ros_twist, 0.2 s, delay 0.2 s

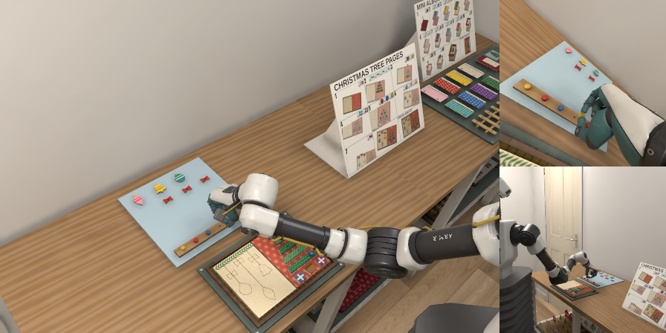R 542 -451 41, 0 0 -100, 72 -69 0, 2, tips 17 34 106, 18 57 108, 6 44 63, -10 41 57, -22 41 52. Base. Camera 502 309 1008, -1 -71 -71, -99 -7 9

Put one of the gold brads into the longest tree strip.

twist: {linear: {x: -0.209, y: 0.077, z: 0.015}, angular: {x: 0.03, y: 0.03, z: -0.01}}
gripper: {position: 0.000}
thumb: {thumb_x: 0.000, thumb_y: 0.000, thumb_z: 0.000}
index: {index_x: 0.000, index_y: 0.000, index_z: 0.000}
middle: {middle_x: 0.000, middle_y: 0.000, middle_z: 0.000}
ring: {ring_x: 0.000, ring_y: 0.000, ring_z: 0.000}
little: {little_x: 0.000, little_y: 0.000, little_z: 0.000}
cmd_vel: {linear: {x: 0.000, y: 0.000}, angular: {z: 0.00}}
